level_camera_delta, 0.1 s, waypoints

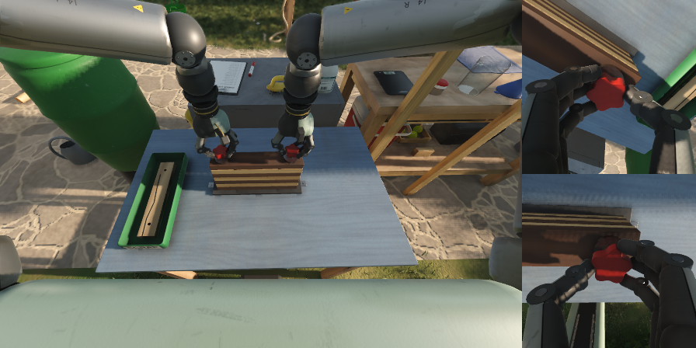R 93 450 389, 4 100 3, 99 -4 14, 37, tips 0 -24 144, 23 18 145, 0 31 147, -23 18 144. L -126 449 384, 3 100 -1, -88 2 -47, 37, tips 0 24 144, 23 -17 144, 0 -30 147, -23 -18 144. Base. Head 0 56. Camera 656, 0 83 56, 100 0 0

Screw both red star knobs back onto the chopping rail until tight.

R500500500500553500485t500526489i500490496m500472491r500491497 L500501500501553500486t500473489i500508497m500527492r500511496 B501500500 E500497
